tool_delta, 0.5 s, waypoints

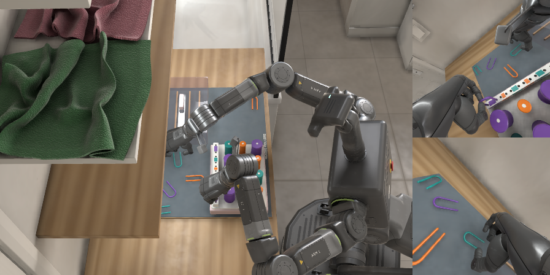R -148 1445 882, 0 100 3, -99 0 -13, 24, tips 17 20 106, 17 74 107, 6 44 75, -10 40 66, -21 39 59. L -11 1367 686, 14 99 1, 99 -14 0, 0, tips 18 -37 105, 19 -53 107, 7 -45 63, -10 -43 56, -22 -41 51. Base. Camera 2328, -3 83 55, 100 3 0

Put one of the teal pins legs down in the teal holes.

R500500500500500500501t500500500i500500500m499500499r501500500l500500500 L500499512t501497499i500503498m500500500r500501500l501500500 B500500500
